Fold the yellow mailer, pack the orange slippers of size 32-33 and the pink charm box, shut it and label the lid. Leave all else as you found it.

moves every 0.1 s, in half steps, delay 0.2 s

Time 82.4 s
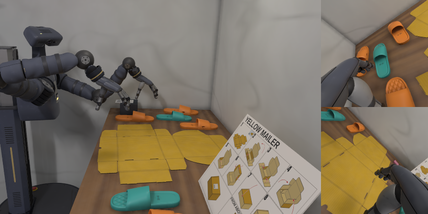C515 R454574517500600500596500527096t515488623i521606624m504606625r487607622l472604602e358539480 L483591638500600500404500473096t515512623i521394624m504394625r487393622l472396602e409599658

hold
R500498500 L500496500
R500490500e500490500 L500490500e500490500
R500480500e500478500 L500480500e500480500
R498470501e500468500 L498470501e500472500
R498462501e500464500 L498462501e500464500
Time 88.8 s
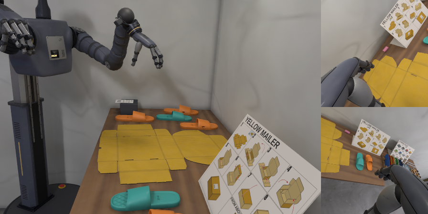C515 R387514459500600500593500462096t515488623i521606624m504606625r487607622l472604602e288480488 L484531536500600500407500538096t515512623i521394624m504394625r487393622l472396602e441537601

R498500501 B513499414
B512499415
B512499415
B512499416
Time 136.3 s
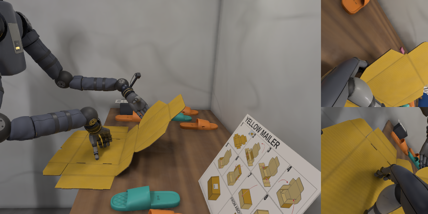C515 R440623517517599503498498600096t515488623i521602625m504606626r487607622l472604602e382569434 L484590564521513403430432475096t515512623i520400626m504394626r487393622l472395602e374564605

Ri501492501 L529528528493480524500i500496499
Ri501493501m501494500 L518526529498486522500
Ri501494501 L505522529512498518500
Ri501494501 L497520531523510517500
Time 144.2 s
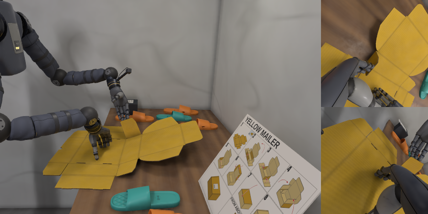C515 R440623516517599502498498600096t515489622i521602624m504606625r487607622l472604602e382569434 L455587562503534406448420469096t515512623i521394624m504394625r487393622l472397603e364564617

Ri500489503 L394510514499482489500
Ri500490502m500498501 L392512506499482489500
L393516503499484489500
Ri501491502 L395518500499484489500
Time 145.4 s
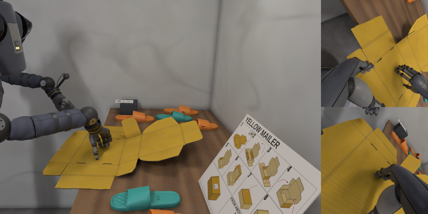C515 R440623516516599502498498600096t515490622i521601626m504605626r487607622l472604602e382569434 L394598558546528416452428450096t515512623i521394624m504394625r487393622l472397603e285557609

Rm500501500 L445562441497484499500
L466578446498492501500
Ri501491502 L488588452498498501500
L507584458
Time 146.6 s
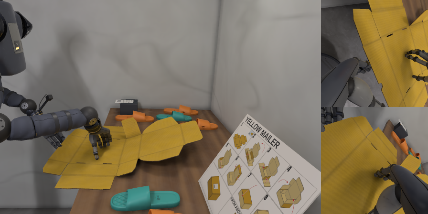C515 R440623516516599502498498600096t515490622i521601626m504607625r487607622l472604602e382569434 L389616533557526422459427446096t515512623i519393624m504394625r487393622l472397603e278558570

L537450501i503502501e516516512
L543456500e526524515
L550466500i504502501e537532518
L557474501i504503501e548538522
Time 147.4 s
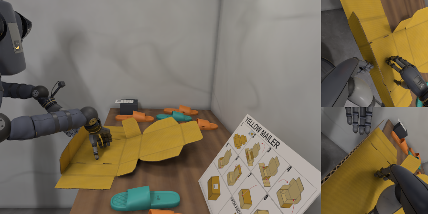C515 R440623516516599502498498600096t515490622i521601626m504607625r487607622l472604602e382568434 L406601533557526422459427446096t515512623i519394624m504394625r487393622l472397603e288567574

L539516501e547522536
L528516501i503498500e537516539
L496504505i502495498e507500542
L463490511i501494498e470482537
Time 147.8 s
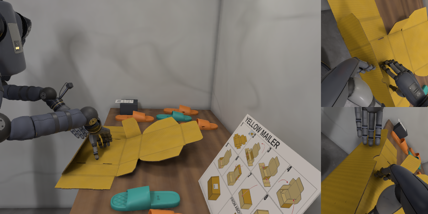C515 R440623516516599502498498600096t515490622i521601626m504607625r487607622l472604602e382569434 L414603533557526422459427446096t515512623i523400626m504394625r487393622l472397603e299573580

L435492524501504502500i501493498e444468544
L426500536503508501500i500494498e443458567
L435510553505520502500i499495498e470456612
L453516564505530502500i498497499e506452649
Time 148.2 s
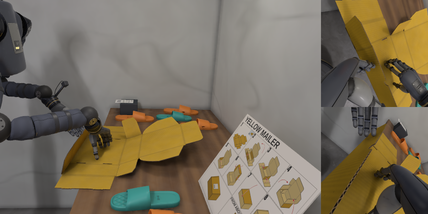C515 R440623516516599502498498600096t515490622i521601626m504607625r487607622l472604602e382569434 L405601537555527421458427446096t515512623i524395624m504394625r487393622l472397603e295570589

L466518571504536503500
L473516572504538503500i498500500
L481512574503538501500
L488508575500536500500i499502501
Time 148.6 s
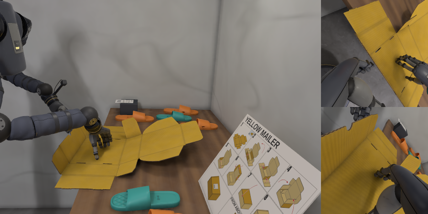C515 R440623516516599502498498600096t516490622i521601626m504607625r487607622l472604602e382569434 L394604550537530412448428454096t515512623i522392623m504394625r487393622l472397603e295559617

L493506567500532500500
Rt502501501 L495504557501524502500
L497504536501514502500
hold
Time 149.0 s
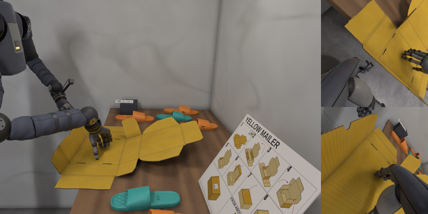C515 R440623516516599502498498600096t516490622i521601626m504607625r487607622l472604602e382569434 L390606564514531406437429468096t515512623i521394624m504394625r487393622l472397603e312540646

hold
hold
hold
hold
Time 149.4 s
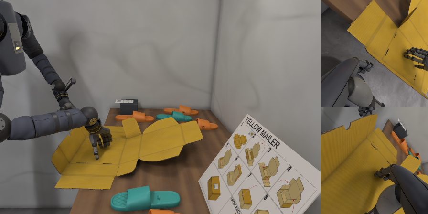C515 R440623516516599502498498600096t516490623i521600626m504607625r487607622l472604602e382569434 L390606568510531405437429470096t515512623i521394624m504394625r487393622l472397603e317534651

hold
hold
Rt502502500
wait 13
Rt503501501
hold
Rt503502500
hold
hold
hold
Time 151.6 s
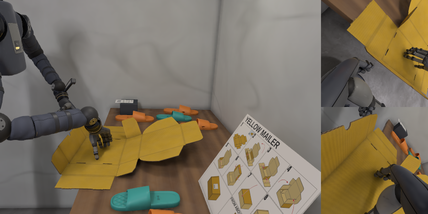C515 R440623516516599502498498600096t516490623i521600626m504607625r487607622l472604602e382569434 L390606567510531405437429470096t515512623i521394624m504394625r487393622l472397603e317534651

hold
Ri501491502
hold
L505502504500502500500
L512506518500510500500
L518510529500514500500e548472522
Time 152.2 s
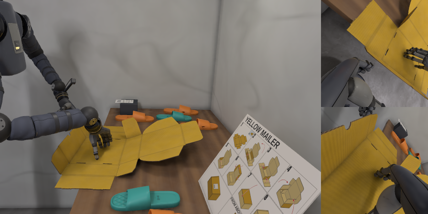C515 R440623516516599502498498600096t516490622i521601626m504607625r487607622l472604602e382569434 L390606567510531405437429470096t515512623i521394624m504394625r487393622l472397603e317534651

L537500530500512500500
L553484514500508500500
L564472493
L564468472
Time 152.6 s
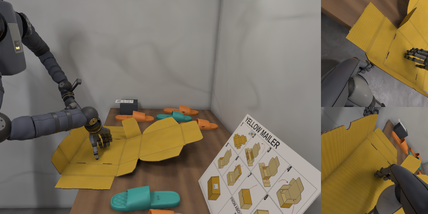C515 R440623516516599502498498600096t516490622i521601626m504607625r487607622l472604602e382568434 L397606573501531405434429476096t515512623i521394624m504394625r487393622l472397603e327530654

L554472453i501500500
L543478436
L528486435
L515494444i501502501
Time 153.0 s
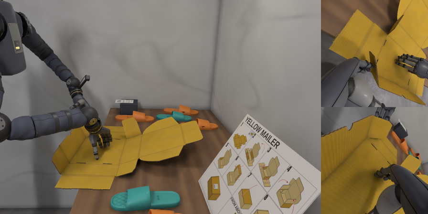C515 R440623516516599502498498600096t516490622i521601626m504607625r487607622l472604602e382568434 L408600563501531405434429476096t515512623i521393624m504394625r487393622l472397603e333538650

L506498481
L501500527
L499502569
L500504596
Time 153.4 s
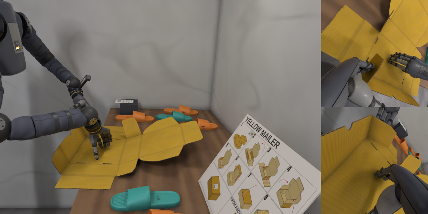C515 R440623516516599502498498600096t516490622i521601626m504607625r487607622l472604602e382568434 L409599559501531405434429476096t515512623i521394624m504394625r487393622l472397603e335541648

L499508607
L498516610i499499500
L496526607
L494532603
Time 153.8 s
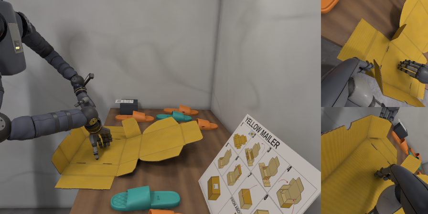C515 R440623516516599502498498600096t516490622i521601626m504607625r487607622l472604602e382568434 L409600578502531405434429476096t515512623i522395624m504394625r487393622l472397603e332531654

L493544592
L495560580
L498572547
L501580506
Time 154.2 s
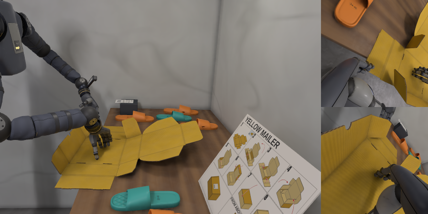C515 R440623516516599502498498600096t516490622i521601626m504607625r487607622l472604602e382568434 L408608600501531405434429476096t515512623i521396625m504394625r487393622l472397603e327530654

L503556469
L503514446
L505462450
L504420466
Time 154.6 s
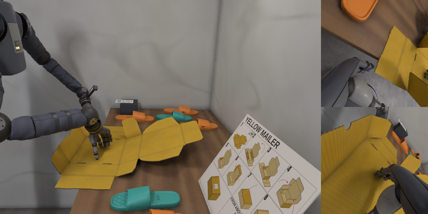C515 R440623516516599502498498600096t516490622i521601626m504607625r487607622l472604602e382568434 L408621599501530405434429477096t515512623i521396625m504394625r487393622l472397603e328540649

L510400472i501498499e503430535
L515398465
L522404452
L523414438i501496499
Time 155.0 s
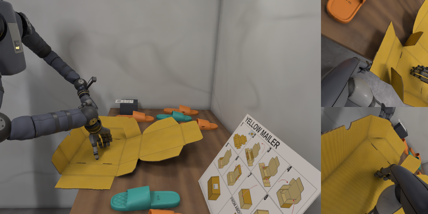C515 R440623516516599502498498600096t516490622i521601626m504607625r487607622l472604602e382568434 L409604591501531405434429476096t515512623i520396625m504394625r487393622l472397603e328531653

L526424427
L530436418i502496499
L534452407
Ri502491502 L534466400
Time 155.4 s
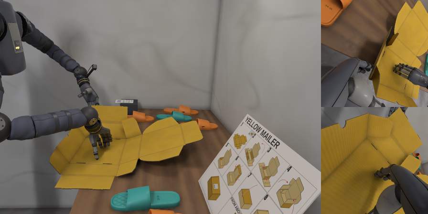C515 R440623516516599502498498600096t516490622i521601626m504607625r487607622l472604602e382568434 L413587578501531405434429476096t515512623i521394624m504394625r487393622l472397603e332524656

L531480397
L524494394i500501500
L517512393i499502501
L509528395
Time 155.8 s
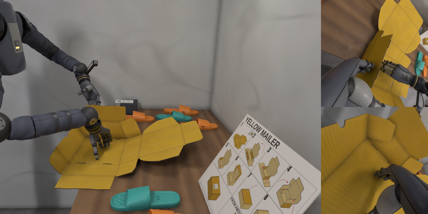C515 R440623516516599502498498600096t516490622i521601626m504607625r487607622l472604602e382568434 L420580553501531405434429476096t515512623i522393624m503394625r487393622l472397603e346538649

L504536411m501500500
L501536431e524550453
L501520472e513518482
L501496518r499501500
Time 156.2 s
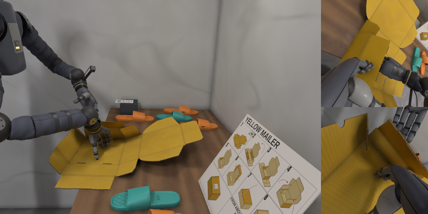C515 R440623516516599502498498600096t516490622i521601626m504607625r487607622l472604602e382568434 L421585536502531405434429475096t515512623i521394624m504394625r488392621l472397603e352550639

L500478559
L497470586
L494474599
L492484602
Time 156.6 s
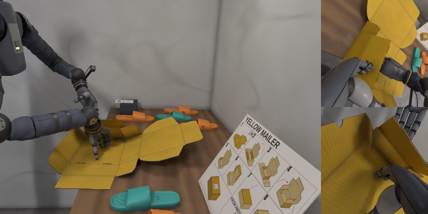C515 R440623516516599502498498600096t516490622i521601626m504607625r487607622l472604602e382569434 L420583541502531405434429476096t515512623i521394624m504394625r488394622l472397603e352548640

L485498603m499500500
L479512600
Ri501491502 L478514598
L484506600
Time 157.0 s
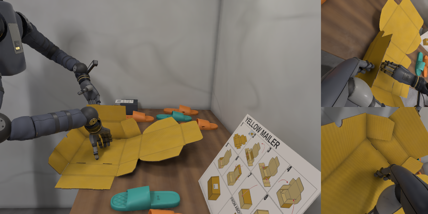C515 R440623516516599502498498600096t516490622i521601626m504607625r487607622l472604602e382569434 L418581564501531405434429476096t515512623i521394624m504394625r487394621l472397603e342533652

L490494603
L493488601
L495488587
L498488567
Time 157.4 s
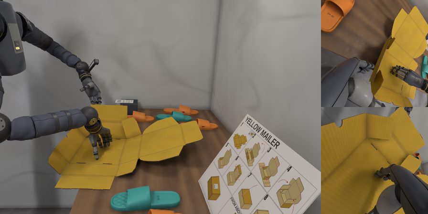C515 R440623516516599502498498600096t516490622i521601626m504607625r487607622l472604602e382569434 L414581586502531405434429476096t515512623i521394624m504394625r487394621l472397603e331520658

L499492539
L500498516
hold
hold
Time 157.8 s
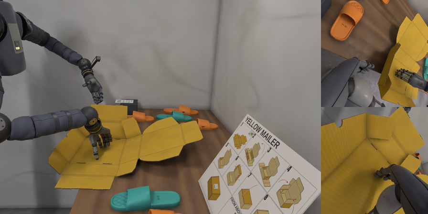C515 R440623516516599502498498600096t516490622i521601626m504607625r487607622l472604602e382569434 L414579598501531405434429476096t515512623i521394624m504394625r487394621l472397603e326514659

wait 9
Rt502501501
hold
Ri501491502
hold
hold
